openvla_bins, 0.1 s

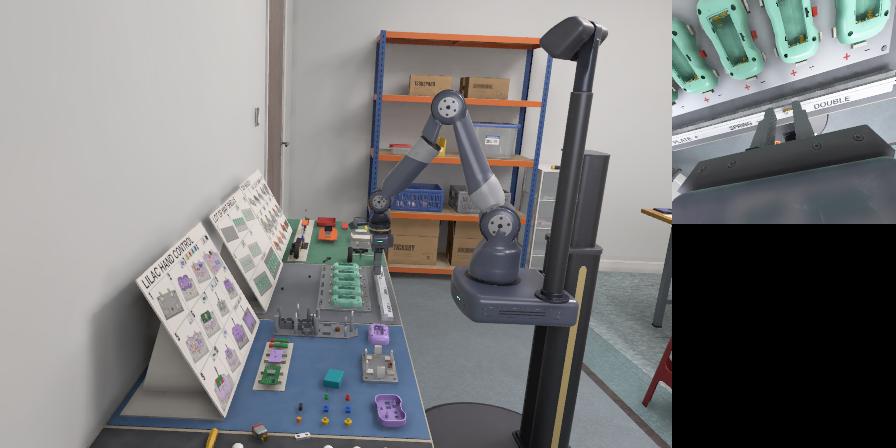R 130 143 1683, -4 97 23, 1 -23 97, 25. Base. Camera 582, 4 -97 -24

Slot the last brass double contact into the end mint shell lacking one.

128 129 129 128 128 128 59 128 128 128
